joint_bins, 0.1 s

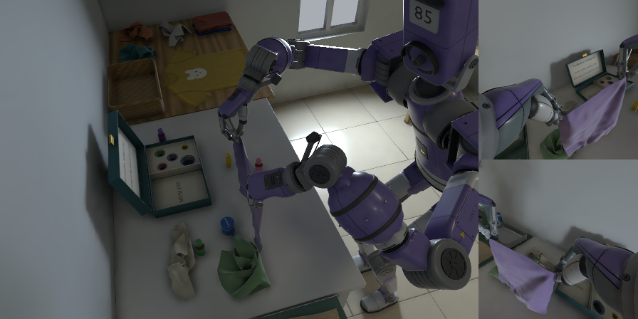R joints 111 46 -59 103 72 -72 49, 590 -105 280, 2 35 -94, 98 18 9, 0, tips 12 45 124, 22 50 125, 2 49 125, -12 47 122. L joints 104 42 -48 103 67 -78 48, 588 102 281, 2 -35 -94, -98 17 -9, 0, tips 14 -48 124, 23 -52 126, 4 -43 123, -12 -47 122. Torso joints 372. Base. Camera 745 625 971, -14 -68 -72, -97 26 -5

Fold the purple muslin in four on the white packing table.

126 129 127 129 127 129 129 0 128 128 128 128 128 128 128 128 128 128 128 128 125 129 128 129 128 129 129 0 128 128 128 128 128 128 128 128 128 128 128 128 128 128 128 128
